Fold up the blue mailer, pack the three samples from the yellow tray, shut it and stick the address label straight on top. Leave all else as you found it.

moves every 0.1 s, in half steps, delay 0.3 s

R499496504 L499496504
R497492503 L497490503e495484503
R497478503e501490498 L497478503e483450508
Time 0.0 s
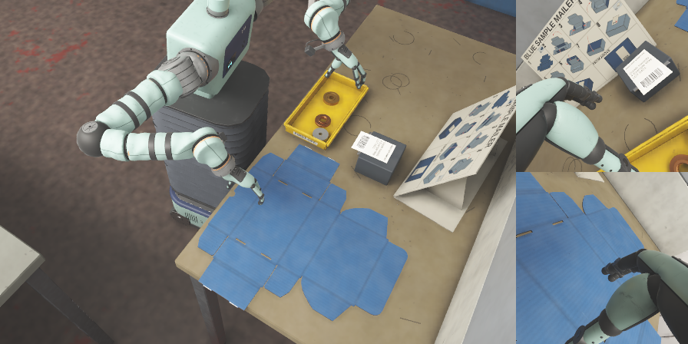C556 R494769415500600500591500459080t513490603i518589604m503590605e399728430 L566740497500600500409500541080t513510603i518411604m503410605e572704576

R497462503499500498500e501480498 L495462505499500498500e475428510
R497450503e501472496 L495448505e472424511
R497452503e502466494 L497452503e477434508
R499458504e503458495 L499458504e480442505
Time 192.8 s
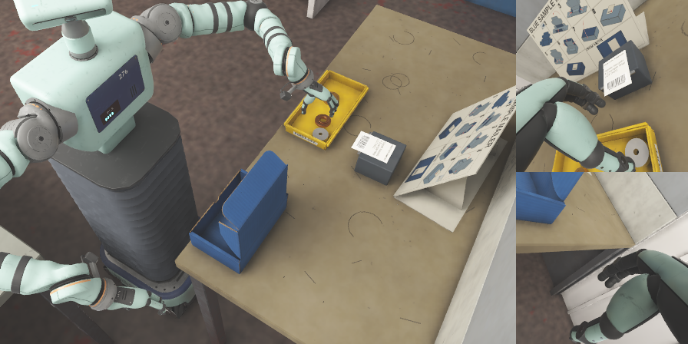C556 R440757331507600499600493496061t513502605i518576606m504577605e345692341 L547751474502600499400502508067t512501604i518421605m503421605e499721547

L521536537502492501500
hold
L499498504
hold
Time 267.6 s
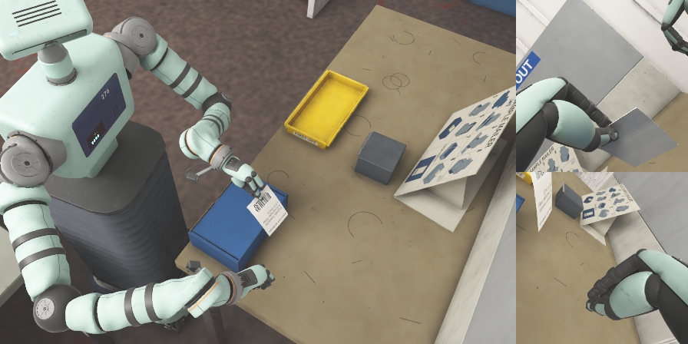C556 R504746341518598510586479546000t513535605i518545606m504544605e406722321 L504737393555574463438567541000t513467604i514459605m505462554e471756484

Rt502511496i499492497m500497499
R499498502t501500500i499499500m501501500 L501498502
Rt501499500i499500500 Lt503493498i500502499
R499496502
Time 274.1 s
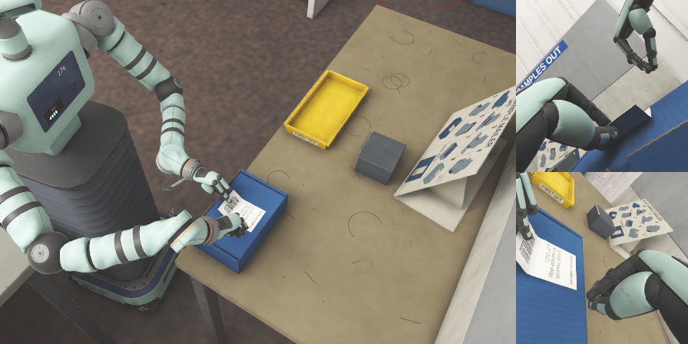C556 R490760381518598510586479547000t511537604i519543605m503543605e391729353 L483768410564561454442578522000t514466604i514458605m505462554e431764509

R531522562t500502499 Lt501493497
R512526532
R500528508
R498528501
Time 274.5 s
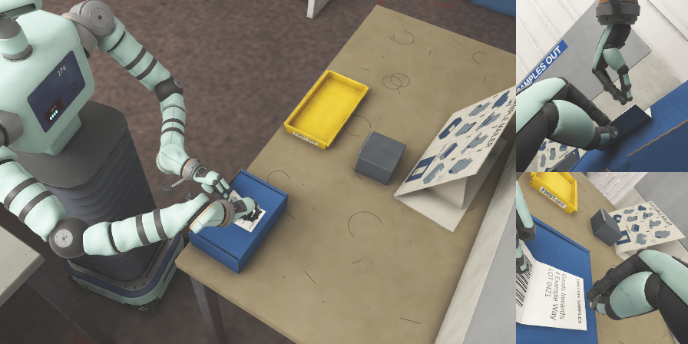C556 R498765395518598510586480547000t511537604i519543605m503543605e399730362 L483768410564561454441578522000t514466604i514458605m505462554e431764509

R498522501 Lt500496499i500502499
Lt501500500i500499500
Rt502515493i499489495m501494497 Lt501501500
Rt505528483i498480489m501489494 Lt501501500i500498501
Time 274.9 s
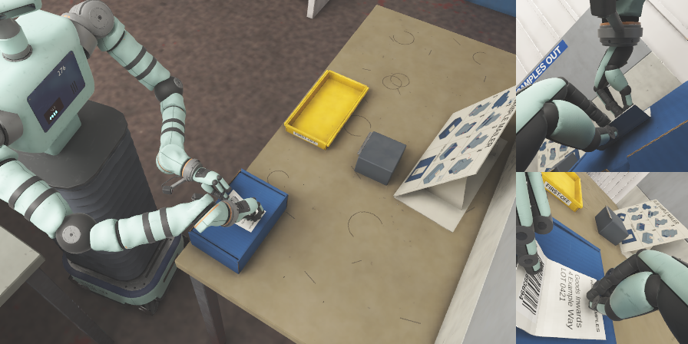C556 R499771398518598510586479547000t511538603i519543605m503543605e401733366 L483768409564561454442578522000t513466604i514458605m505462554e431764509

R499504502t507535476i496476485m501487492 Lt500502500i499496501
Ri496480487 Lt500502500i499495501
Rt507530478i498481487 Lt499509500i498488500m500501503
Lt500513500i499487500m500500505
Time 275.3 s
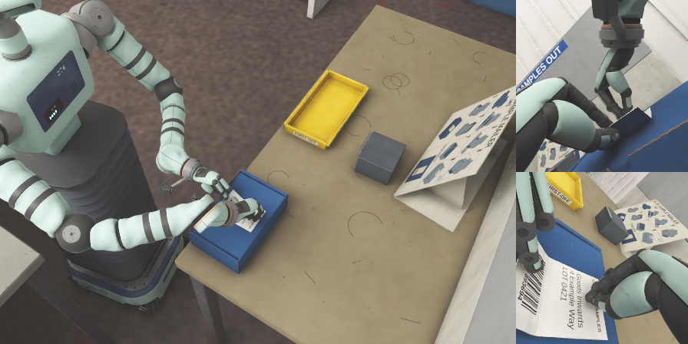C556 R500772398518598510586479547000t511543601i518538603m503542604e401733367 L483768410564561454442578522000t514469604i514458605m505462554e431764509

Rt507528480i498481488 Lt499513499m500500505
Lt500510499m500500502
Lm500500502
Rt506524483i499484489m501489495 Lm500500502
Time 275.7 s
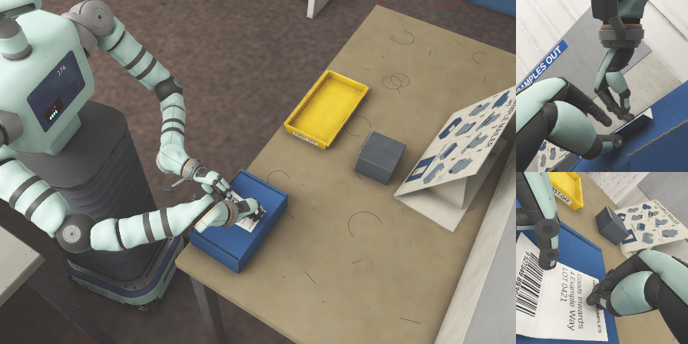C556 R500772398519598510586479547000t511546600i517536602m503542603e401733367 L483769410564561454442578522011t513479605i513448606m505463558e431764509

Rt504518489i499489492m501492496
Rt503511495i500494495m500494498 Lm500500502
Rt501504499i501499498m500497499 Lt500504501
Rt500497502i503503502m501500501 Lt500503501
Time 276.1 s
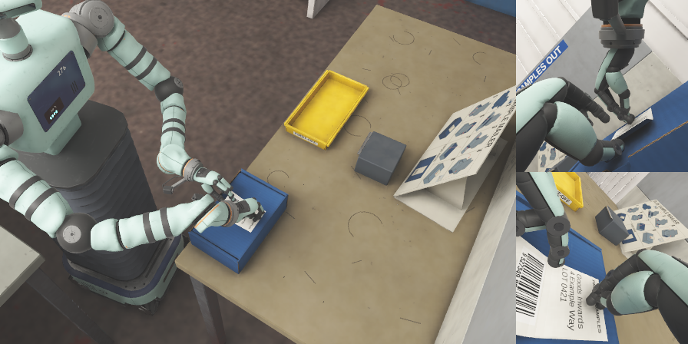C556 R500772398519598510586479547000t512547600i517536602m504542604e401733367 L483768410565561454442578522016t513482603i513444605m505463560e431764509

Rt500493503i504505503m501501501
Lt500502501
Rt498494502i501502501m500500501 L492498508t500501501
Ri501501501 L478494519
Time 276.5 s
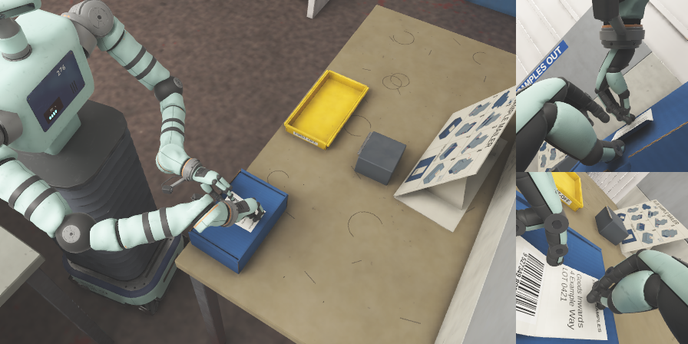C556 R499771398519598510586479547000t512546601i519539603m503543604e401733367 L483768410564561454442578522017t513483604i513444606m505463562e431764509

Rt497494501 L477486533t500504501i500497500
Ri501501501 L488474546t500501500
L504470547505500503500t500501500i500495500
L521476537511502511500t500499500e525480529
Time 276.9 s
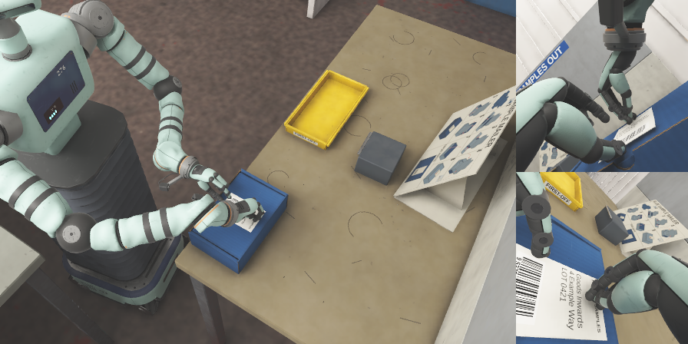C556 R499771398519598510586479547000t512545602i520541604m503542604e401733367 L480768412564561454441578522018t513484605i513444606m505463562e430765511

Ri501502501 L531484523516502519500t500502500i500495500e537470516
L535492516520504526500t500501500e540466504
L536496512521504528500t500503500i500496500e540462498
L535496509521504528500t500503500i500496500
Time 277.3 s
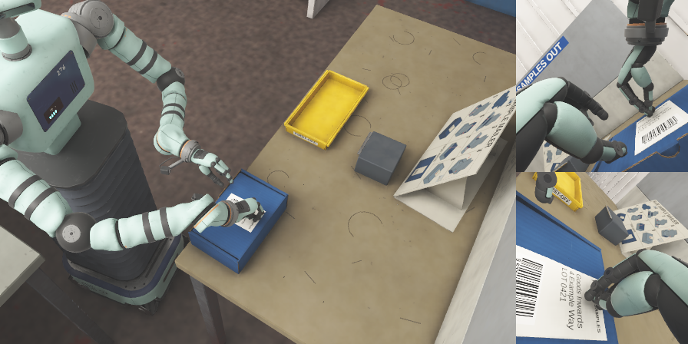C556 R499771398519598510586479547000t512544601i521540604m503542604e401733367 L481763421561566456439575526021t513485605i513439606m505463562e431764519

L537496510523504529500t500503500i500496500
L535498509523506529500t500505500i500495500
L535498509523506529500
L537498510523504529500t500506500i499495500
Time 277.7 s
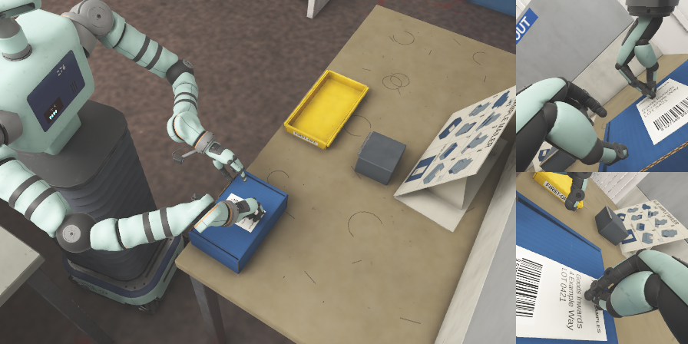C556 R500771398519598510586479547000t512544601i521541605m503542604e401733367 L490763424543584468425553539027t512488605i513434606m505463562e440756520

L537498510523504529500
L537498510523504529500t500506500i500494500
L533504509522504527500t500505500i500494500
Rt496495501 L529512508519504524500t500505500
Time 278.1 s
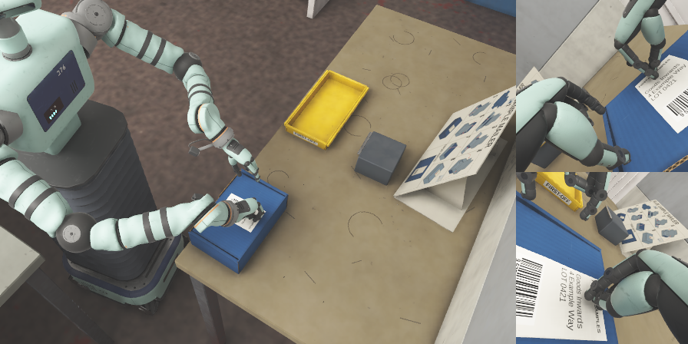C556 R500771398519598510586479547000t512544601i521541605m503542604e401733367 L497764427522596483418528549035t512493605i513428606m505463562e448747516

Ri501502501 L519524507512502516500
L509534505506500508500
L501530502
Ri501501500
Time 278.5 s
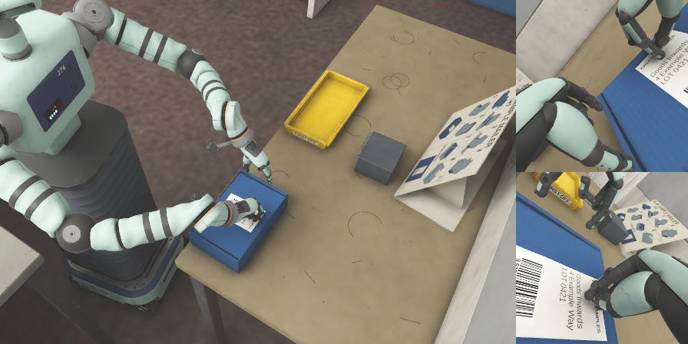C556 R500771398519598510586479547000t512544601i521541605m503542604e401733367 L504767429503600498416504554044t512499605i512422606m505463562e453738510

L498508501
Lt501500500
Lt501500499
L498508501500500500500t501498500i500502500
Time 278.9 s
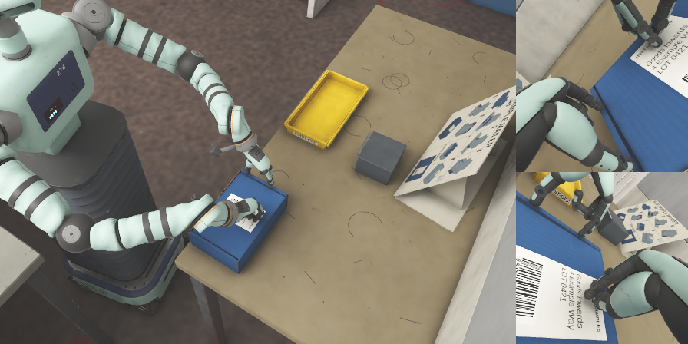C556 R499771398519598510586479547000t512544601i522541605m503542605e401733367 L505771429501600499416501555045t512500605i512422606m505463562e452738508

Ri500501500 L498508501503500505500t501494501i500507501m500500497
R488504505 L500508500505500505500t502493501i501508501
R471504515
R458504524 Lt500504499i501499500m500501503
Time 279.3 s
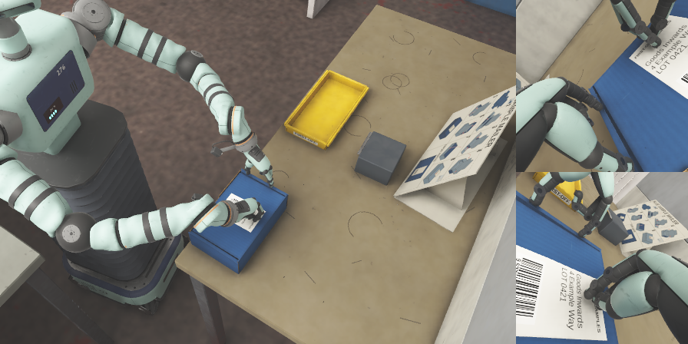C556 R499771398519598510586479547000t512544601i522541605m503542605e401733367 L504771429500600500416500555045t511500604i512421605m505463562e452738508

R455504527 L497510503
R465504522
R483504510
Ri499500500 Li502500500
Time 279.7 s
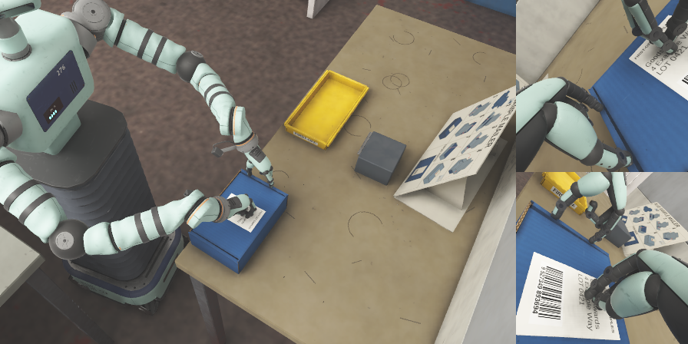C556 R494772401519598510586479547000t512544601i522542605m503542605e397735363 L505771429499600501416498555039t513495605i512423606m505463560e452737507

hold
hold
R487504509
R469504523 Li501500500
R462506533
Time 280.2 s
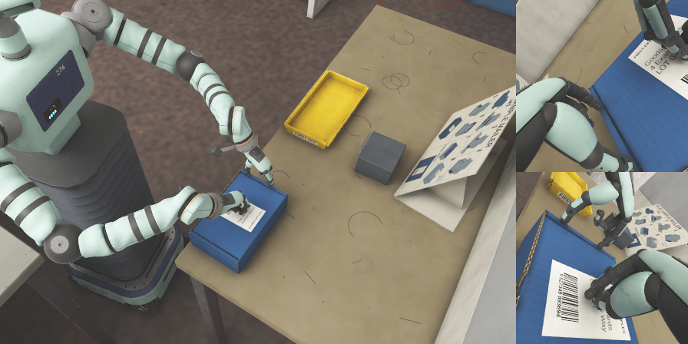C556 R490772403519598510586479547000t512544601i521542605m503542605e395736361 L504771429499600501416499555045t512500604i512421605m505464563e452737507

R463506540
R480506538
R511504536
R534502519
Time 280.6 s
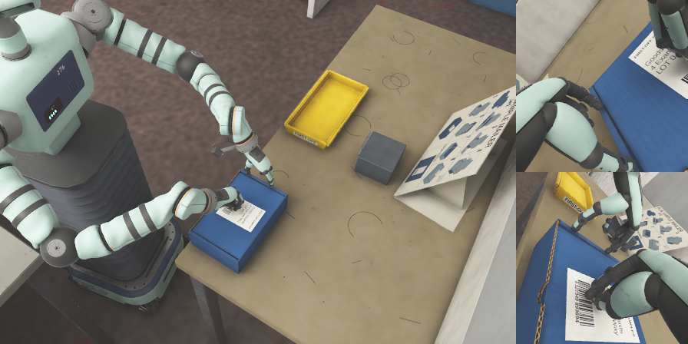C556 R485772407519598510586479547000t512543601i521542605m503542605e392738360 L505771429499600501416499555045t512500604i513421605m505464563e452737507

R545498493
R548498475
R548498469
R548498469 Li501501501
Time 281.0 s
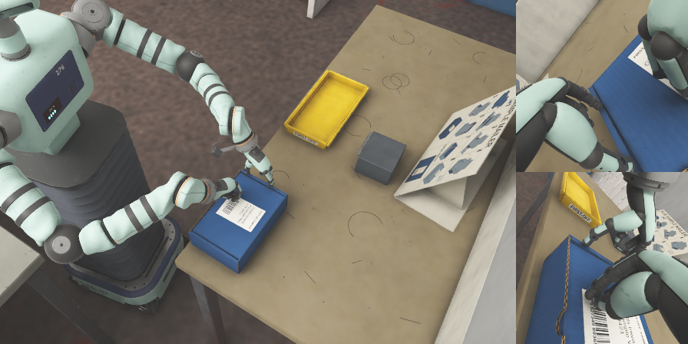C556 R486772414518598510586479547000t512543601i521542604m503540604e395739363 L504771429499600501416498555045t512500604i513421605m505464563e452737507

R548498469
R538498467i501500500
R519500460t496496501
R498502454
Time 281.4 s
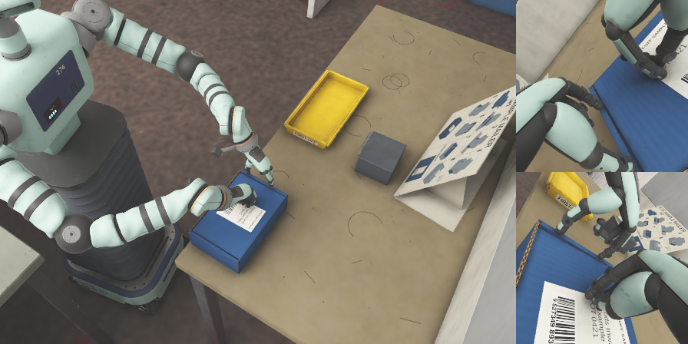C556 R496772408518598510586479547000t512543601i521542604m503541604e401735368 L505771429499600501416499555045t512500604i513421605m505464563e452737507

R480504451
R469506463 Li500501500
R459510483
R451512504i499500500
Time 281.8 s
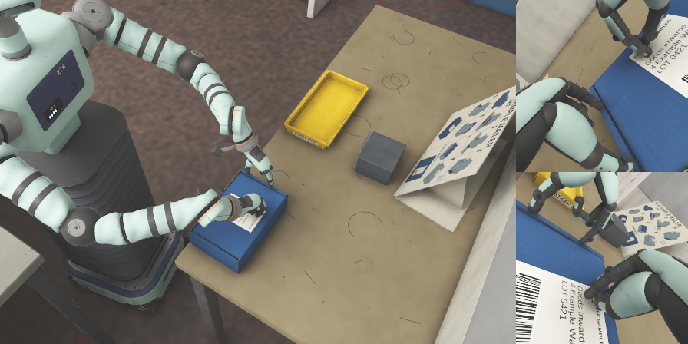C556 R501771400518598510586479547000t512543601i522541604m503542605e403733369 L505771429499600501416499555045t512500604i513421606m505464563e452737507

R449512520
R449512528
R449510530
R448510532
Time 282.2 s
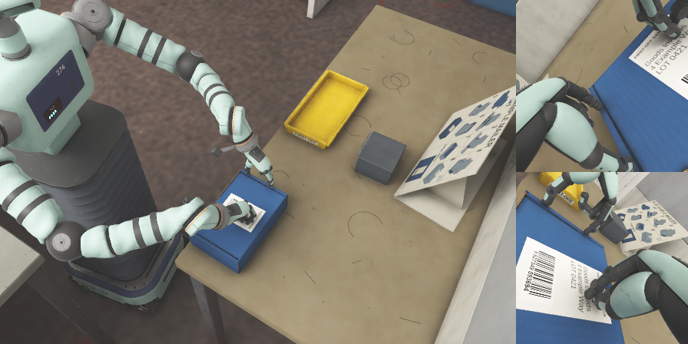C556 R493772396519598510585478547000t512543601i522541604m503542604e395735361 L504771429499600501416499555045t512500604i513421605m505464563e452737507

R448510532
R460510525
R480510513
hold
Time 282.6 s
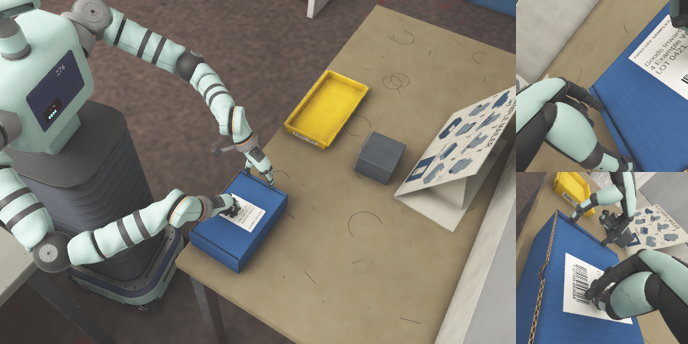C556 R482772402519598509586478547000t512543601i521542605m503542604e388738356 L504771429499600501416499555045t512500604i512421605m505464563e452737507

hold
hold
R495466497t496495501m499501501 L499492502
R491428487t496491503i500503501m500503502 L499474502
